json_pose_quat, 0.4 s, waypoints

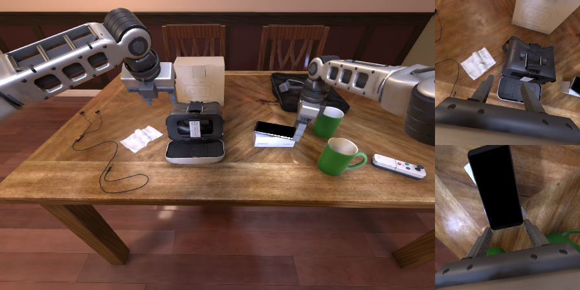R 621 -279 69, 2 5 -100, 93 -36 0, 69. L 598 149 198, 50 1 -87, 1 -100 0, 58. Head -1 42. Camera 124 -1 448, 75 -1 -66, -1 -100 0
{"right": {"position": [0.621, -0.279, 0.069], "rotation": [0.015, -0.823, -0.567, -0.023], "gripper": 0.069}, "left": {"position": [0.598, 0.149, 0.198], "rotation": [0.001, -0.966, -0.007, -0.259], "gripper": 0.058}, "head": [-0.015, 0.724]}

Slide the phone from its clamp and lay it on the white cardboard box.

{"right": {"position": [0.622, -0.279, 0.061], "gripper": 0.059}, "head": [-0.012, 0.723]}
